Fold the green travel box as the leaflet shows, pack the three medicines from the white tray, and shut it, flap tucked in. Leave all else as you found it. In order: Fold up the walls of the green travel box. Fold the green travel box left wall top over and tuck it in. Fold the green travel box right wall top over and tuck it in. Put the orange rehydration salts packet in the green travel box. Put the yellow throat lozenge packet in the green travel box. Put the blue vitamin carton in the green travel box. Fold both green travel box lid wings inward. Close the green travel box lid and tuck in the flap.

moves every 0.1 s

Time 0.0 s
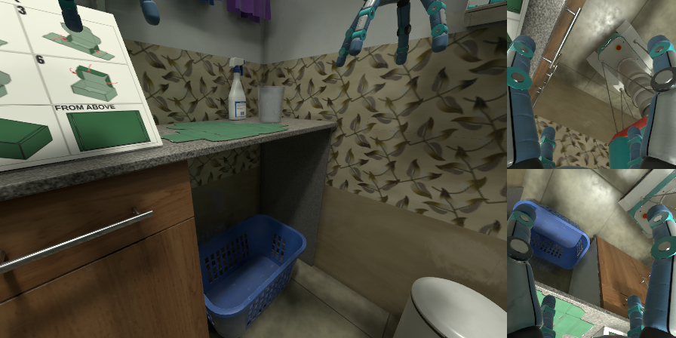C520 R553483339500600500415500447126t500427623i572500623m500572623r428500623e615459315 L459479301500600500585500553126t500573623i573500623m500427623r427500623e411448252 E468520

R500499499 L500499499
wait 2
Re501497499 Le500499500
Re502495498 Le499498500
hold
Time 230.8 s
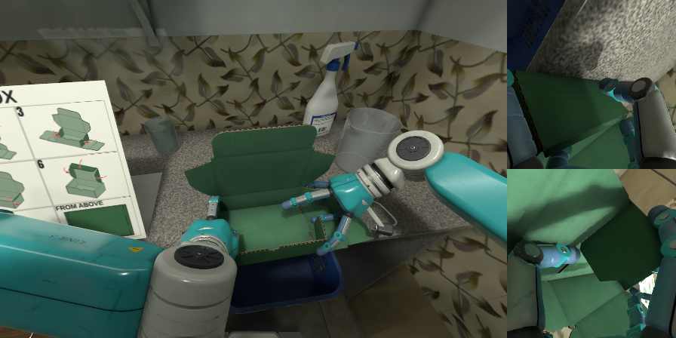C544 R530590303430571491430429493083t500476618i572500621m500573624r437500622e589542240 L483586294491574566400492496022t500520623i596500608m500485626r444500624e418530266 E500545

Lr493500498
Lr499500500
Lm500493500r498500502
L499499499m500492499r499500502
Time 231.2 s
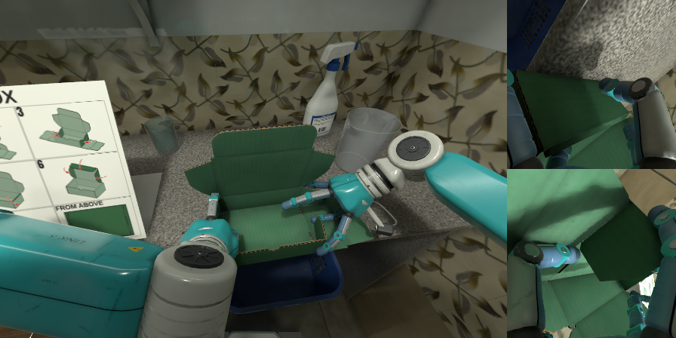C544 R530590303430571491430429493083t500476618i572500621m500573624r437500622e589542240 L483586294491574566400492495022t500520623i596500608m500484626r437500622e417530266 E500545

Lm500492499
Lm500492499
Lm500491500
Lm500493501
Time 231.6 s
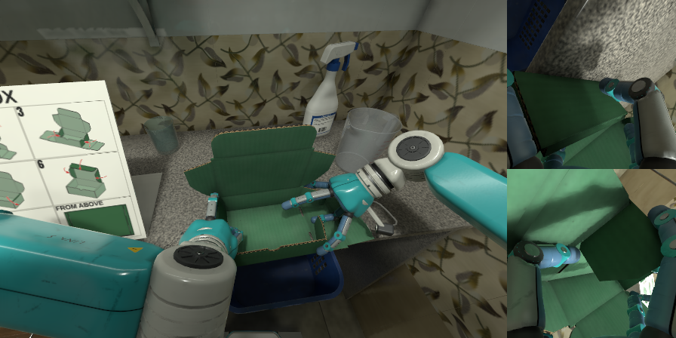C544 R530590303430571491430429493083t500476618i572500621m500573624r437500623e589542240 L483586294490574566400491495034t500520623i596500608m500472625r435500623e417530266 E500545

Lm500498502
Lm500508501
Lm500508501
Lm500508501
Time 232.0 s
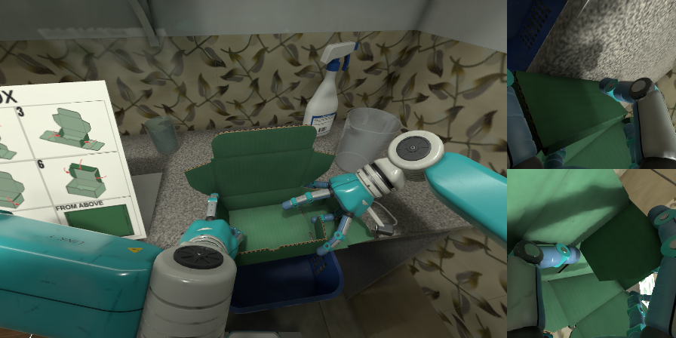C544 R530590303430571491430429493083t500476618i572500621m500573624r437500623e589542240 L483586293490574566400492495034t500520623i596500608m500472627r435500623e417530266 E500545

Lm500510500
Lm500513498
Lm500513496
Lm500507497
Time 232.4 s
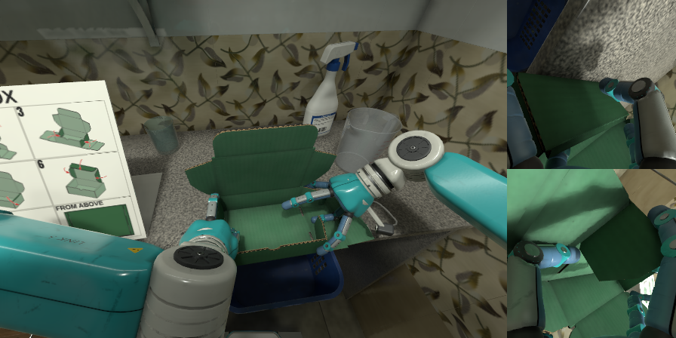C544 R530590303430571491430429493083t500476618i572500621m500573624r437500622e589542240 L483586293490575566400492495027t500520623i596500608m500480628r435500623e418530266 E500545

Lm500498498
Lm500492499
Lm500492499
L500499500m500492499
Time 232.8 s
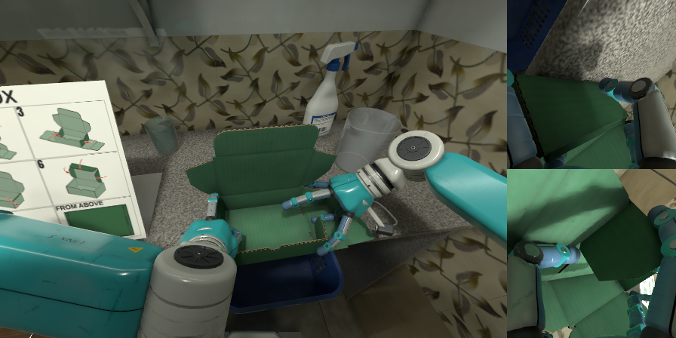C544 R530590303430571491430429493083t500476618i572500621m500573624r437500622e589542240 L483586294490574566400491495030t500520623i596500608m500476626r435500623e418530266 E500545

Lm500495499
Lm500500501
Lm500506501
Lm500508501
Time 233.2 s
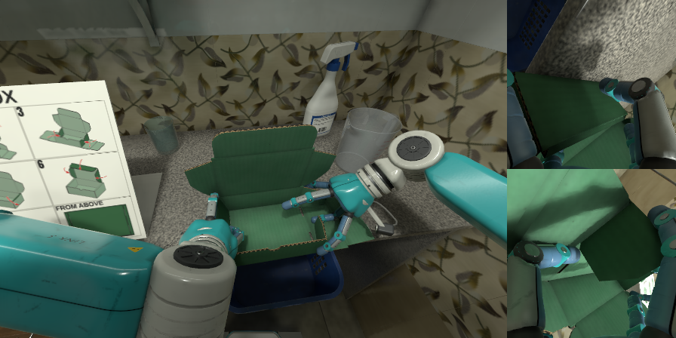C544 R530590303430571491430429493083t500476618i572500621m500573624r437500623e589542240 L483586294490574566400492495037t500520623i596500608m500470627r435500623e417530266 E500545

L500497499m500508501
L501489496498500500500m500509500
L502481493495499499500m500511499
L503479493492497497500m500512497
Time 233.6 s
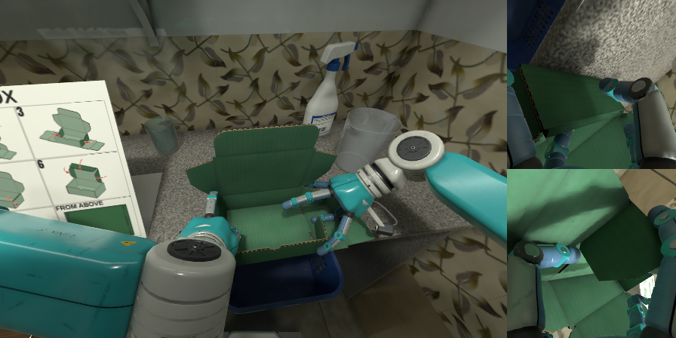C544 R530590303430571491430429493083t500476618i572500621m500573624r437500622e589542240 L483582292491577563400492495030t500520623i596500608m500477628r435500623e417530267 E500545

L502482495491495495500m500510496
L502485496490492493500m500502498e496499501
L502488497489491491500m500493499
L502489498489491491500m500491500
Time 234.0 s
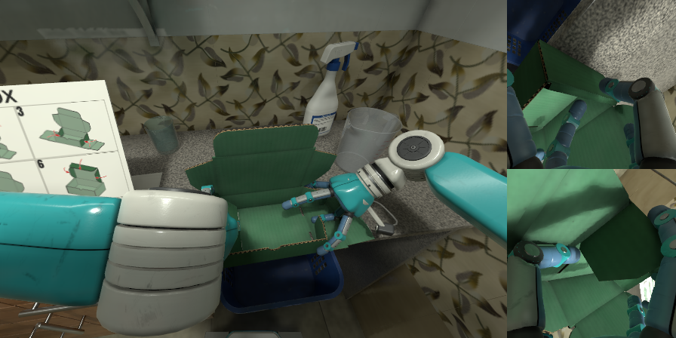C544 R530590303430571491430429493083t500476618i572500621m500573624r437500622e590542240 L484576290493587550401501485024t500520623i596500608m500482625r435500623e415529267 E500545

L502490498489490491500m500492499
L502492499490489492500
L502495501491488493500
L502497503492487493500m500498499
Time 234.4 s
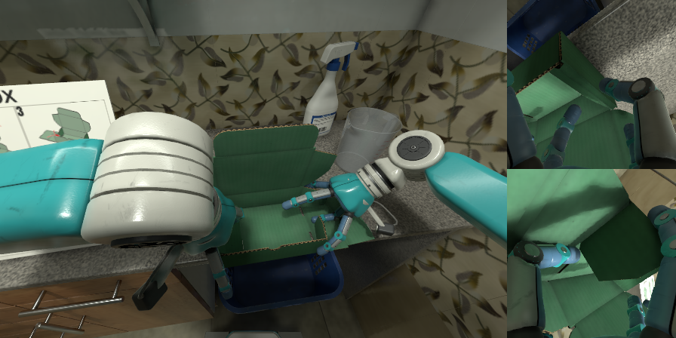C544 R530590303430571491430429493083t500476618i572500621m500573624r437500622e590542240 L485573289497594535406509468032t500520623i596500608m500475624r435500623e414531264 E500545

L502498503492486494500m500499499
L502499503492486495500
L502499504493486495500
L502499504493485494500
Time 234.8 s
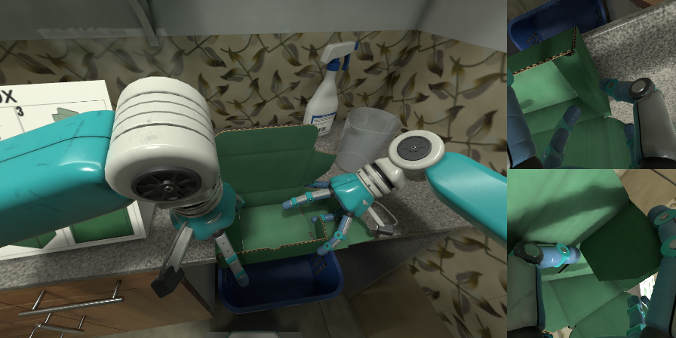C544 R530590303430571491430429493083t500476618i572500621m500573624r437500622e590542240 L485573290499597522416512447033t500520623i596500608m500474623r435500623e416533262 E500545

L502499504492486494500
L502500504492486495500
L502499504493486495500
L502499504493486494500
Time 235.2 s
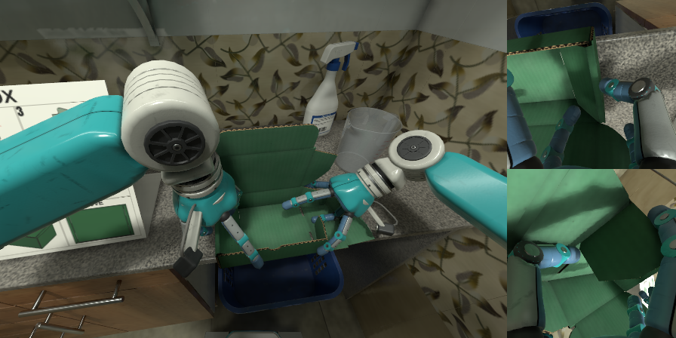C544 R530590303430571491430429493083t500476618i572500621m500573624r437500622e590542240 L486573292504599511431511429033t500520623i596500608m500474623r435500623e419535259 E500545

L502500504493486494500
L501499502495492497500
hold
hold
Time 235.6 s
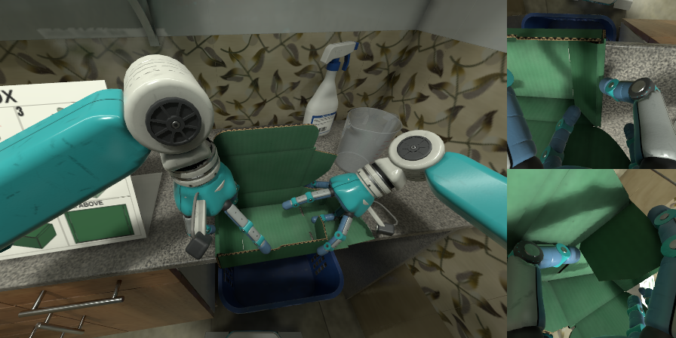C544 R530590303430571491430429493083t500476618i572500621m500573624r437500622e590542240 L487573293508600504441508420033t500520623i596500608m500474623r435500623e420536258 E500545

hold
Lt500490500i489500508m500508501r512500501
Li483500512r519500503
Li483500511m500508501r517500503
L501499500500499500500i482500510m500510500r513500502
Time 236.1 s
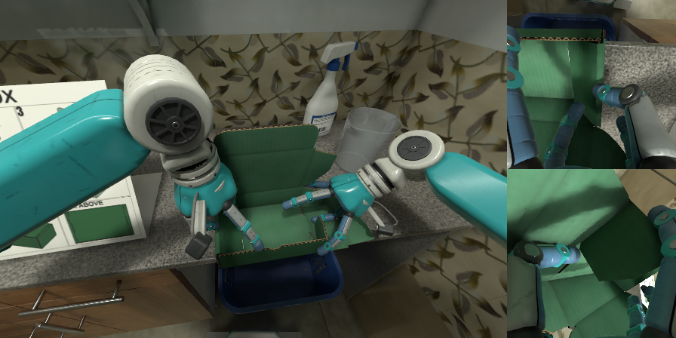C544 R530590303430571491430429493083t500476618i572500621m500573624r437500622e590542240 L487573293508600504440508420017t500511623i583500618m500480625r449500626e420536258 E500545

Li482500508m500510499r513500501
Li481500507r513500501
Li481500506r513500501
Li481500504m500502499r513500500
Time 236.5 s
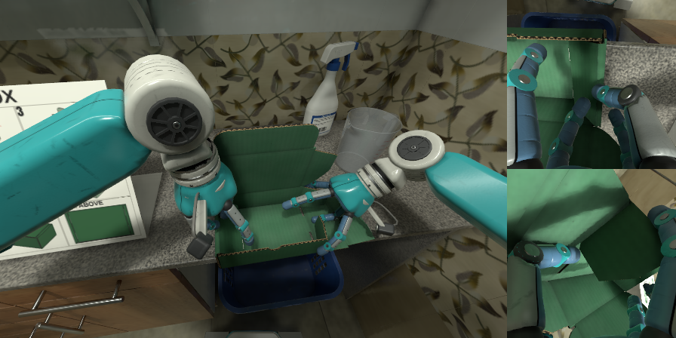C544 R530590303430571491430429493083t500476618i572500621m500573624r437500622e590542240 L487573293508600504441508420007t500510623i561500627m500489624r465500627e420536258 E500545

Li480500503r513500499
Li480500501r514500498
Li480500500r513500498
Li481500498r513500498
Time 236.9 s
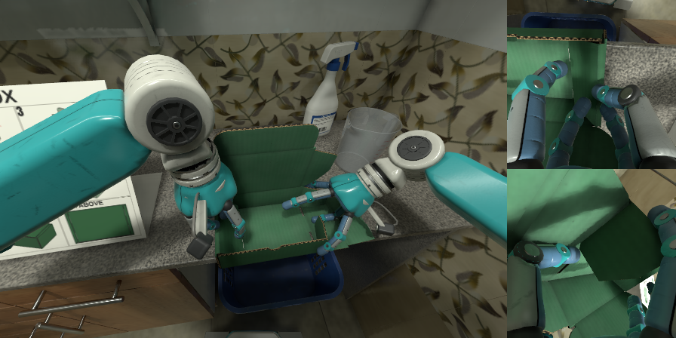C544 R530590303430571491430429493083t500476618i572500621m500573624r437500622e590542240 L487573293508600504441508420006t500510623i538500629m500490623r480500626e420536258 E500545

Li481500497r512500497
Li483500497
Li485500497
L501499501i487500497
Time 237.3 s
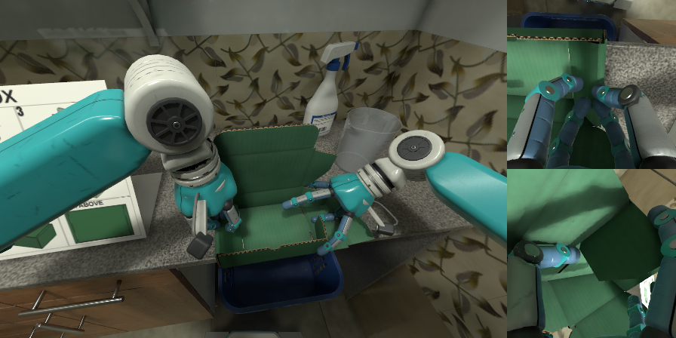C544 R530590303430571491430429493083t500476618i572500621m500573624r437500622e590542240 L487573293508600504441508420007t500510623i519500626m500490623r489500623e420536258 E500545

Li489500497
Li493500498
hold
hold
Li508500500m500497500r497500500
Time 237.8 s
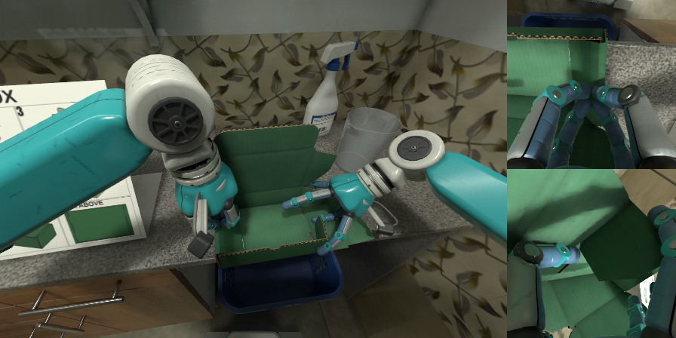C544 R530590303430571491430429493083t500476618i572500621m500573624r437500622e590542240 L487573293508600504441508420006t500510623i510500623m500490623r489500623e420536258 E500545

Li509500500
Li518500505m500497500
Li518500505
Li519500504
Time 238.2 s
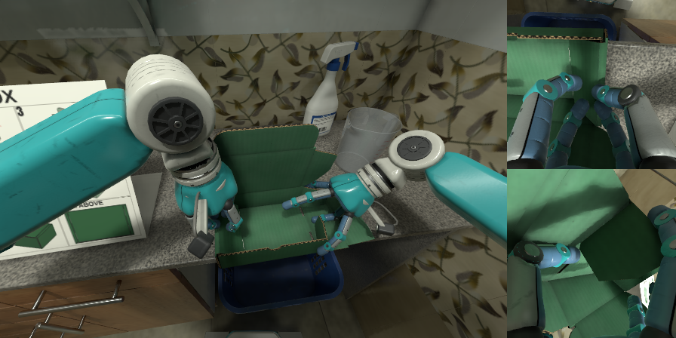C544 R530590303430571491430429493083t500476618i572500621m500573624r437500622e590542240 L487573293508600504441508420009t500510623i525500627m500487623r487500623e420536258 E500545

Li519500502
Li519500501
Li520500500
Li520500498
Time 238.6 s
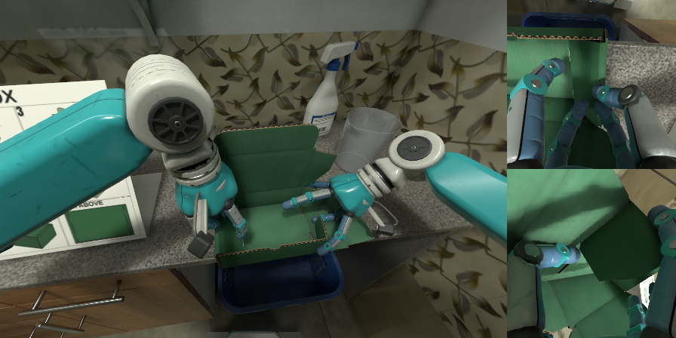C544 R530590303430571491430429493083t500476618i572500621m500573624r437500622e590542240 L487573293508600504441508420010t500510623i547500629m500487623r487500623e420536258 E500545

Li519500497
Li516500496
Li513500496
L501499500501501501500
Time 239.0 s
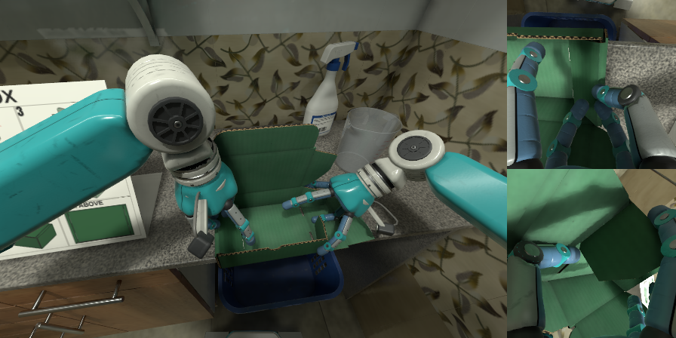C544 R530590303430571491430429493083t500476618i572500621m500573624r437500622e590542240 L487573293508600504441508420010t500510623i566500625m500487623r487500623e420536258 E500545

L502499502503505503500i505500498
L503498505506509506500
L503497506507511508500
L504497506507512508500
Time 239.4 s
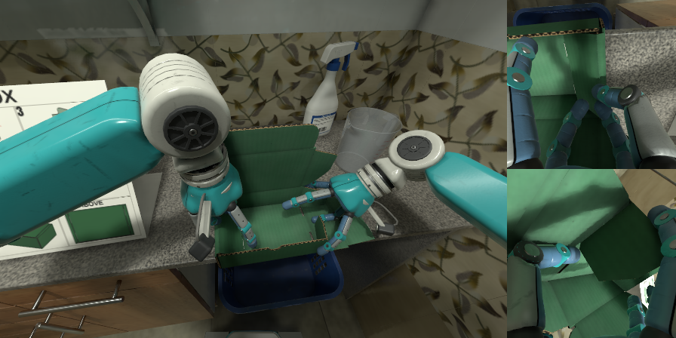C544 R530590303430571491430429493083t500476618i572500621m500573624r437500622e590542240 L488573295501599512432509428010t500510623i571500624m500487623r487500623e422534262 E500545

L504497505507512508500
L503498505508510508500
L502499505509506508500
L501501505511503508500
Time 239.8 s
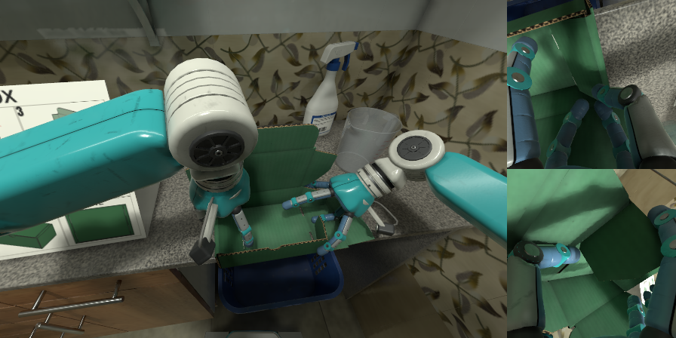C544 R530590303430571491430429493083t500476618i572500621m500573624r437500622e590542240 L489572297493597523421508439010t500510623i571500624m500487623r487500623e424531266 E500545

L500501505513501508500
L499502504513500508500
L499502504512500508500
L499502504510502508500
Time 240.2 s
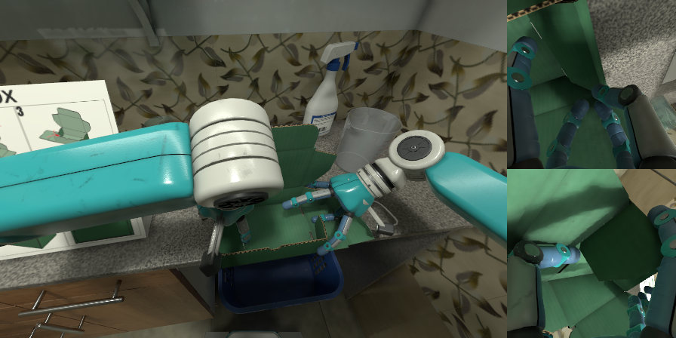C544 R530590303430571491430429493083t500476618i572500621m500573624r437500622e590542240 L488573300481588543419510442010t500510623i571500624m500487623r487500623e427531267 E500545

L499503502505506510500
L499503501500509511500
L499503501498510511500
L499503500498511511500
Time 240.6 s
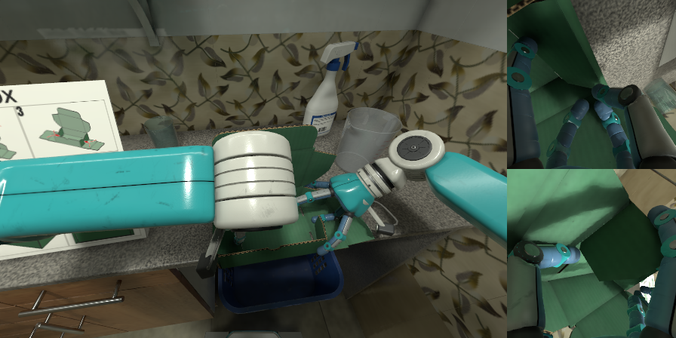C544 R530590303430571491430429493083t500476618i572500621m500573624r437500623e590542240 L487575301473583549412499453010t500510623i571500623m500487623r487500623e429529270 E500545

L499501500497511510500
L498501499495511510500i499500499
L496502498494512511500i498500500
L495503498494512511500i497500500
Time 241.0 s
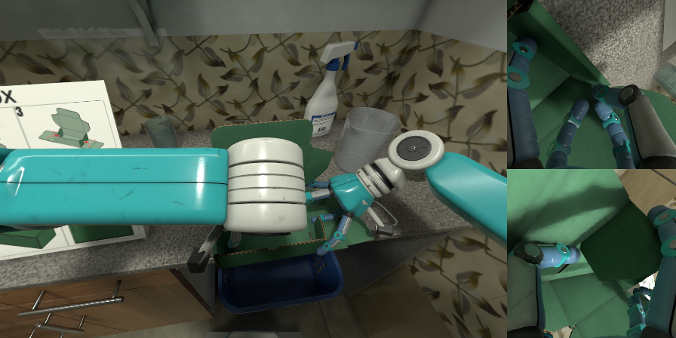C544 R529590303430570491430429493083t500476618i572500621m500573624r437500623e589542240 L488575301470582549406485468010t500510623i571500623m500487623r487500623e431526273 E500545

L495503499496508508500
Li501500500
L494501499i503500500
Li501500501
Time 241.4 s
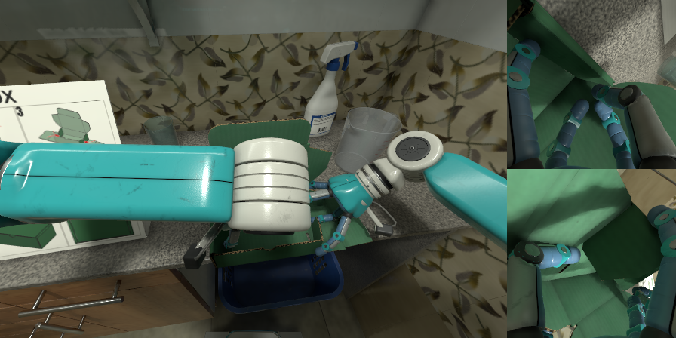C544 R529590303429570491430429493083t500477618i572500621m500573624r438500623e589542239 L488575301469582548406480474010t500510623i569500624m500487623r487500623e432525274 E500545

Li501500501
Li502500500
L494502499500501503500i505500499
L493502499501499501500i508500497
L493502499501497500500i509500496
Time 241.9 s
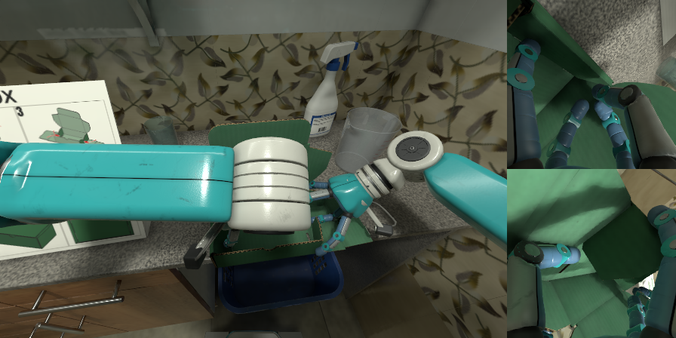C544 R529590303429570491430429493083t500477618i572500621m500573624r438500623e589542240 L488575301469582549406481473010t500510623i569500625m500487623r487500623e432526273 E500545

L493502499502495499500i511500494
L494502499503495499500
L496501499503495498500i510500494
L497501499502494497500
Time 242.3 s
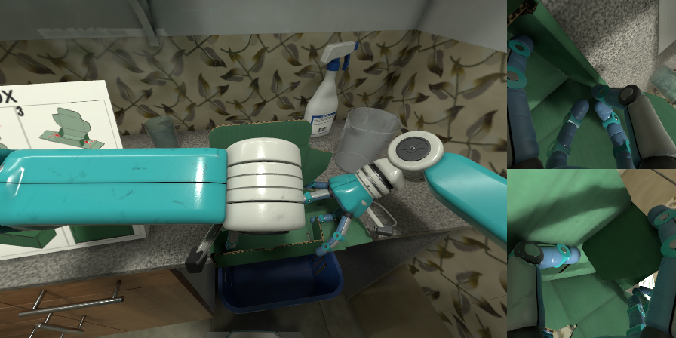C544 R529590303430570491430429493083t500477618i572500621m500573624r438500623e589542240 L486575301468582548408486463010t500510623i576500621m500487623r487500623e431527272 E500545

L497500500503494497500i503500499
L498499501503495498500i498500502e499500500
L499499500502497499500i497500502
Li497500502
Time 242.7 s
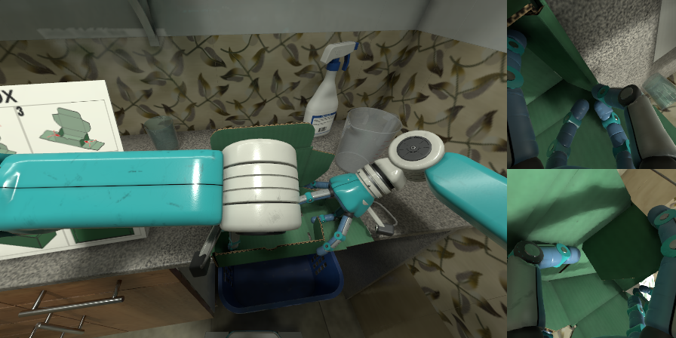C544 R530590303430571491430429493083t500476618i572500621m500573624r438500623e589542240 L485575301468581549411491456010t500510623i579500620m500487623r487500623e430527271 E500545

L500499500500500500500i498500501
hold
L500500500500500500500i499500501
L499500500501498499500
L497501500502496498500
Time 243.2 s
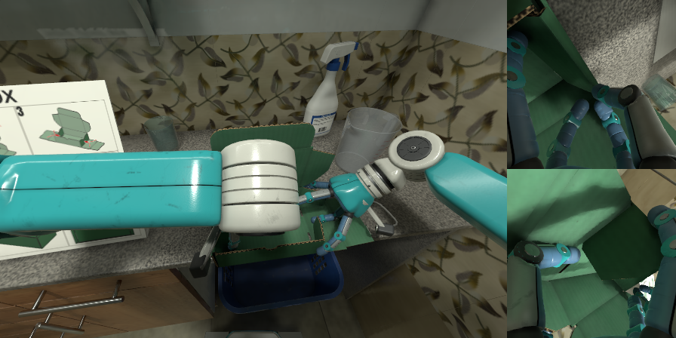C544 R530590303430571491430429493083t500476618i572500621m500573624r438500623e589542240 L485575301468581548411492454010t500510623i579500620m500487623r487500623e430528271 E500545

L498502500502496498500
L499503500
L501503501
L501503501
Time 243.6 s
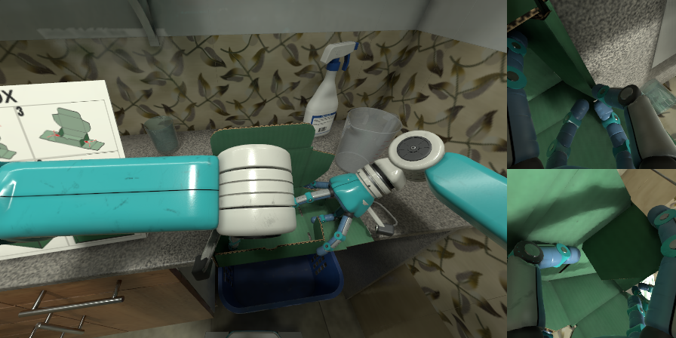C544 R530590303430571491430429493083t500476618i572500621m500573624r438500623e589542240 L485577301468582548413495451010t500510623i579500620m500487623r487500623e430529270 E500545

L502503500500502501500
L502502500
L502503500499502502500
L503504500499503502500
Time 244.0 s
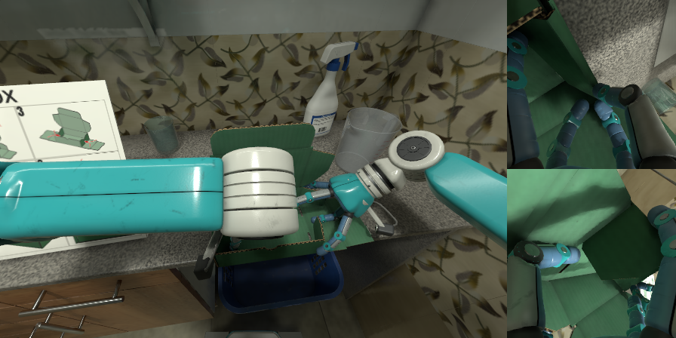C544 R530590303430571491430429493083t500476618i572500621m500573624r438500623e590542240 L485577302468581548412494452011t500511624i578500620m500487623r487500623e430528270 E500545

Lt500498499
Lt500495498
Lt500493497
Lt500491497
hold
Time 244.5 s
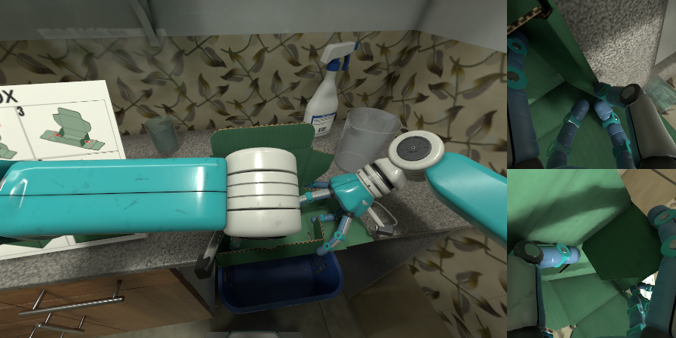C544 R530590303430571491430429493083t500476618i572500621m500573624r438500623e590542240 L486577302467581549412493453011t500512624i578500620m500487623r487500623e431528271 E500545

L501502500
L501500500
L500498500
L500497500t500500499
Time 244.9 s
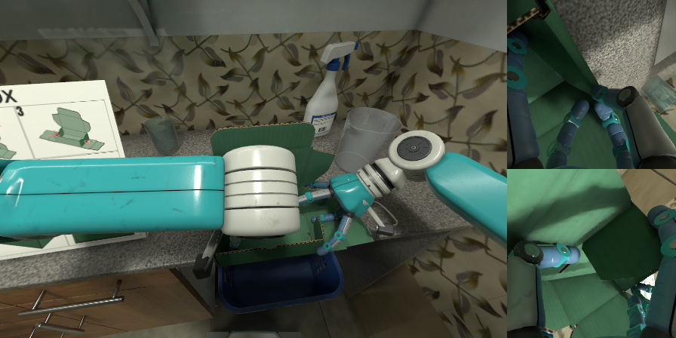C544 R530590303430571491430429493083t500476618i572500621m500573624r438500623e590542240 L485577301468581549412493454007t500508623i579500620m500487623r487500623e430528270 E500545

L500497500t500502499
Lt500505500
Lt500502501
hold
Rr498500500
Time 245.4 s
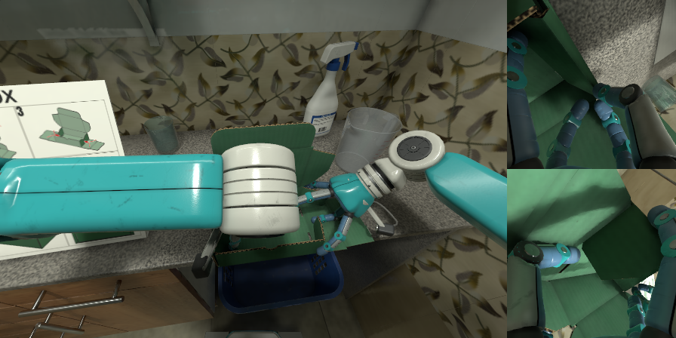C544 R530590303430571491430429493083t500476618i572500621m500573624r436500623e589542240 L485576301468581549411493454010t500511623i579500620m500487623r487500623e430528271 E500545

Rr496500500 Lt500499500
Rr495500500
Ri489500503 Li499500501
Ri488500503r501500500
Rr503500500
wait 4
L500501499
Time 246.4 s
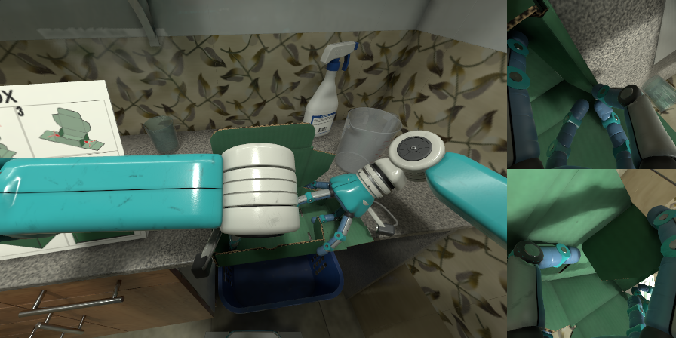C544 R530590303430571491430429493083t500476618i572500621m500573624r435500623e590542240 L485576301468581549411493454010t500510623i579500621m500487623r487500623e430528271 E500545

L500503498500500500500
L500504499
L501504500499502502500
L502504501499503502500
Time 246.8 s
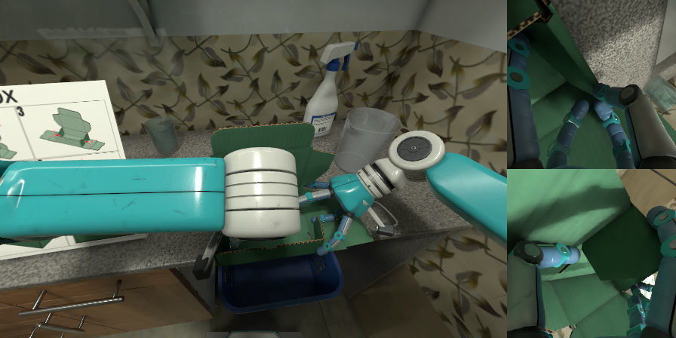C544 R530590303430571491430429493083t500476618i571500621m500573624r435500622e590542240 L486577301468581548411492455011t500511624i578500621m500487623r487500623e430528271 E500545

L502505501499503502500
Lt500497499
Lt500495498
L500505500t500493497
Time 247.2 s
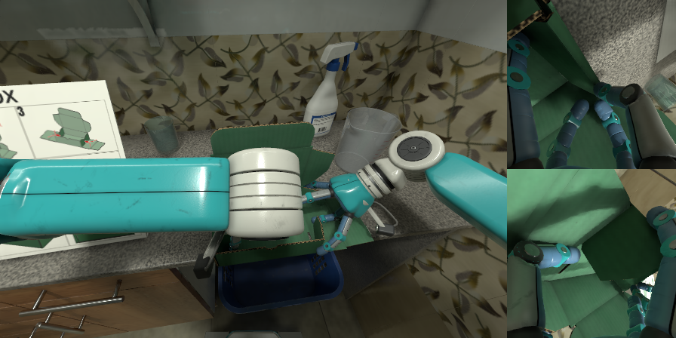C544 R530590303430571491430429493083t500476618i571500621m500573624r435500622e590542240 L486577301467581549411490456012t500512624i578500621m500487623r487500623e431528271 E500545

Lt500491496
hold
hold
L501503500
L501501500
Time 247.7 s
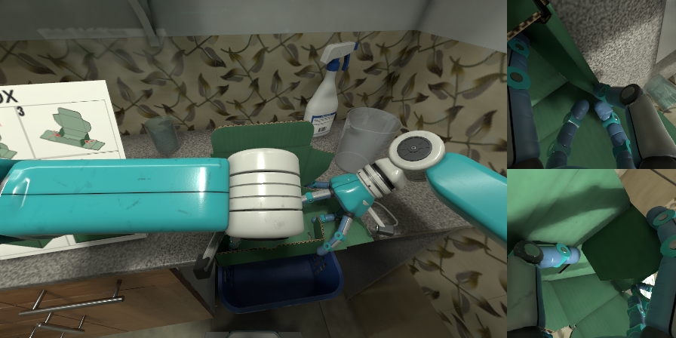C544 R530590303430571491430429493083t500476618i571500621m500573624r435500622e590542240 L486577301467581549411490456011t500511623i578500621m500487623r487500623e431528271 E500545

hold
hold
Ri488500503r497500500 Lt500498499
Rr495500500 Lt500497499
Rr496500500 Lt500496499
Ri487500503r499500500 L501501500t500495498
Rr502500500 Lt500493498
Lt500492497
hold
L501501501
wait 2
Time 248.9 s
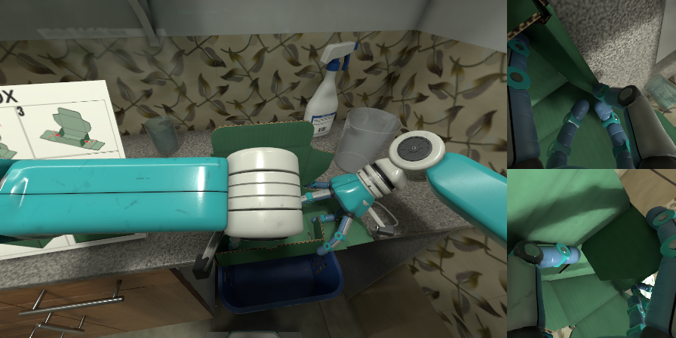C544 R530590303430571491430429493083t500476618i571500621m500573624r434500623e590542240 L486577301467581548411490456010t500511624i578500621m500487623r487500623e431528271 E500545

Rr504500501
hold
Rr504500501
Rr503500500
Rr505500500
Rr507500501
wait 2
Rr502500501
Rr503500501
Rr504500502
Rr506500502
Rr508500502 Lt500499499r491500500
Rr509500502 Lt500499498r492500499
Lt500498497r492500499
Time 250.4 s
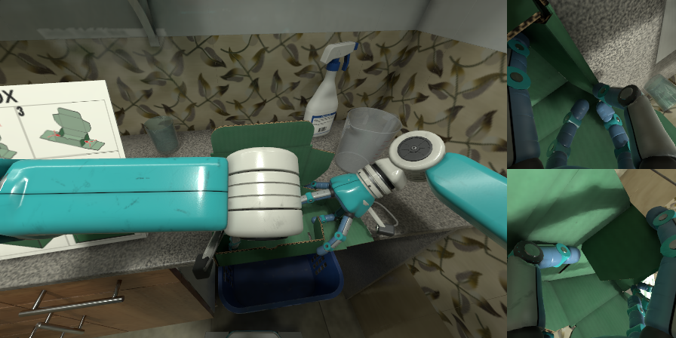C544 R530590303430571491430429493083t500476618i571500621m500573624r436500623e590542240 L486577301467581548411491456011t500511624i578500621m500487623r484500623e431528271 E500545

Lt500497496r490500500
Lt500495496r488500501
Lt500494497r487500501
Lt500494499r487500501
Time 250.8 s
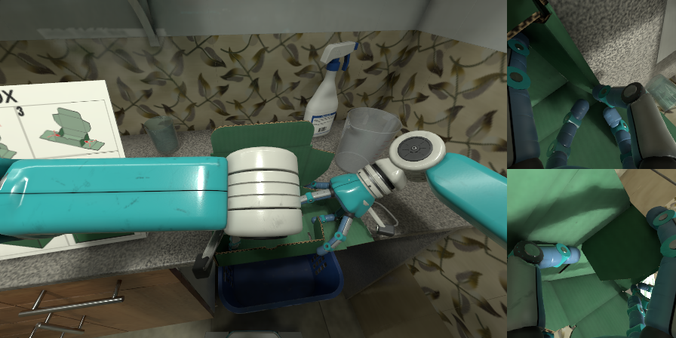C544 R530590303430571491430429493083t500476618i571500621m500573624r436500623e590542239 L486577301468581548411490456010t500510621i578500621m500487623r471500623e431528271 E500545

hold
Lt500500503r487500500
Lt500501503r486500500
Lt500502503r486500499
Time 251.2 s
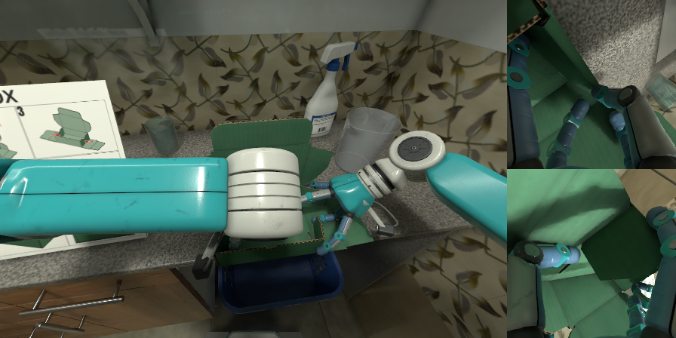C544 R530590303430571491430429493083t500476618i571500621m500573624r435500623e590542240 L486577301468581549410490457009t500509624i578500621m500487623r460500623e431528271 E500545

Rr503500500 Lt500503502r488500499
Rr505500499 Lt500502500r494500499
Rr505500500 Lt500501498i499500501r501500500
Rr508500501
